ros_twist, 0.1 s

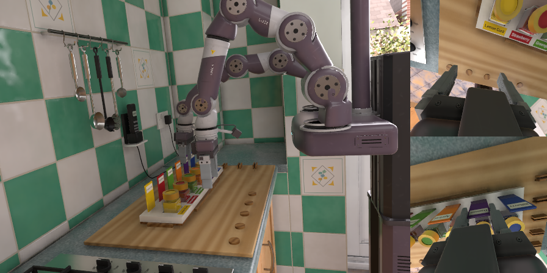R 609 -143 123, 11 -1 -99, 0 -100 1, 49. L 389 219 157, 1 0 -100, 10 -99 0, 94. Base. Camera 122 1064 443, 30 -94 -18, -95 -29 -10

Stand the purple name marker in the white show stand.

right_twist: {linear: {x: -0.001, y: -0.003, z: 0.000}, angular: {x: 0.00, y: -0.03, z: 0.00}}
right_gripper: {position: 0.062}
left_twist: {linear: {x: 0.000, y: 0.000, z: 0.000}, angular: {x: 0.00, y: 0.00, z: 0.00}}
left_gripper: {position: 0.094}
cmd_vel: {linear: {x: 0.000, y: 0.000}, angular: {z: 0.00}}
